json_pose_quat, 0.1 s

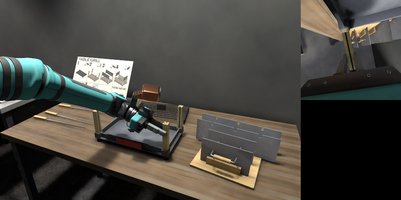R 656 -56 126, 27 -91 -32, 96 29 0, 20. Base. Camera 117 -477 546, 68 62 -39, 66 -75 -2
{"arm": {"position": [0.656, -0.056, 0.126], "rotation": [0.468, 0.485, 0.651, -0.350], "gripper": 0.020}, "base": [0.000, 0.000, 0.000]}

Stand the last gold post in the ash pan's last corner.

{"arm": {"position": [0.656, -0.056, 0.119], "rotation": [0.469, 0.484, 0.651, -0.350], "gripper": 0.045}}
